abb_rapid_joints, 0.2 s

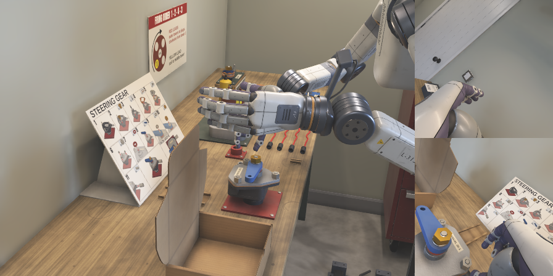R joints 26 35 -65 114 10 -48 47, 447 -8 144, 11 24 -97, 84 50 22, 25, tips 15 20 125, 15 75 126, 6 44 74, -10 41 66, -21 39 60. L joints -33 18 49 135 54 -24 75, 399 466 458, 91 -40 3, -40 -91 -9, 96, tips 15 12 123, 21 -106 124, 4 -106 125, -13 -107 122, -28 -104 102. Torso joints 928. Base. Camera 199 1282 725, 25 -88 -39, -96 -29 2
T_ROB_R: MoveAbsJ [25.9,35.0,-65.2,113.8,10.5,-48.4,47.4], vmax, fine, tool0;
T_ROB_R: g_MoveTo 24.8;
T_ROB_R: Set_thumb [15.1,19.6,124.5];
T_ROB_R: Set_index [14.9,74.9,125.7];
T_ROB_R: Set_middle [6.2,43.8,74.1];
T_ROB_R: Set_ring [-9.6,40.7,65.8];
T_ROB_R: Set_little [-21.5,38.9,59.5];
T_ROB_L: MoveAbsJ [-32.7,18.4,49.4,135.4,54.4,-23.8,75.1], vmax, fine, tool0;
T_ROB_L: g_MoveTo 96.0;
T_ROB_L: Set_thumb [15.0,12.0,123.1];
T_ROB_L: Set_index [21.1,-105.6,124.2];
T_ROB_L: Set_middle [4.0,-106.2,125.3];
T_ROB_L: Set_ring [-12.6,-106.9,121.5];
T_ROB_L: Set_little [-28.2,-104.4,102.2];
Set_torso [927.6];
Set_base [0.0,0.0,0.0];

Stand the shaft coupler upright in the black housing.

T_ROB_R: MoveAbsJ [30.5,41.5,-68.5,107.7,23.5,-33.2,40.6], vmax, fine, tool0;
T_ROB_R: g_MoveTo 24.9;
T_ROB_R: Set_thumb [14.9,19.4,124.5];
T_ROB_R: Set_index [14.8,74.7,125.7];
T_ROB_R: Set_middle [6.1,43.9,74.4];
T_ROB_R: Set_ring [-9.7,40.9,66.0];
T_ROB_R: Set_little [-21.3,38.6,59.5];
T_ROB_L: MoveAbsJ [-32.4,18.3,49.2,135.4,54.1,-24.0,75.2], vmax, fine, tool0;
Set_base [0.0,0.1,0.0];
